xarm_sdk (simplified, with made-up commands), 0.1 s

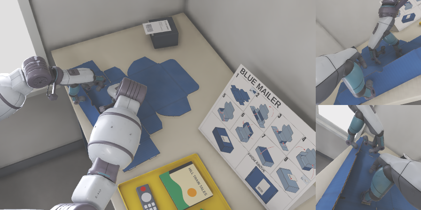R 716 77 22, 0 0 -100, 27 96 0, 52, tips 21 8 153, 21 106 154, 8 54 92. L 662 185 57, 21 -2 -98, -97 8 -21, 30, tips 24 -23 134, 24 -92 135, 8 -54 93. Base. Camera 300 -715 1141, 38 50 -77, 80 -61 0
right.set_servo_cartesian([715.6, 77.4, 22.3, 179.8, 0.2, 164.4])
right.set_gripper_position(370)
right.move_thumb(21.5, 8.1, 152.9)
right.move_index(20.9, 106.0, 154.1)
right.move_middle(8.2, 54.4, 91.6)
left.set_servo_cartesian([661.8, 184.8, 57.0, -167.8, -0.4, -94.8])
left.set_gripper_position(211)
left.move_thumb(24.1, -23.4, 133.8)
left.move_index(24.5, -92.5, 135.1)
left.move_middle(8.4, -54.4, 93.3)
base.move(0.0, 0.0, 0.0)

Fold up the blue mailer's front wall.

right.set_servo_cartesian([715.3, 74.6, 5.3, 180.3, -0.1, 164.3])
right.set_gripper_position(376)
right.move_thumb(21.4, 7.8, 153.2)
right.move_index(21.4, 107.5, 154.4)
right.move_middle(8.2, 54.8, 90.9)
left.set_servo_cartesian([683.3, 183.4, 48.0, -168.2, -0.6, -94.8])
left.set_gripper_position(201)
left.move_thumb(24.0, -24.9, 132.9)
left.move_index(24.3, -92.1, 134.8)
left.move_middle(9.2, -54.4, 92.8)
base.move(0.0, 0.1, 0.0)
